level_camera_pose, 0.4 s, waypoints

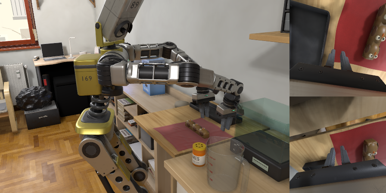R 358 535 1092, -7 98 16, -91 0 -41, 18. L 295 534 1243, 7 98 -16, -92 0 -40, 18. Base. Camera 568, -1 32 95, 100 4 0
R589634523493598516409500459018 L574633561507598484408500460018 B500500500

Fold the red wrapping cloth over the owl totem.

R590639523 L574639561507598484408500460018
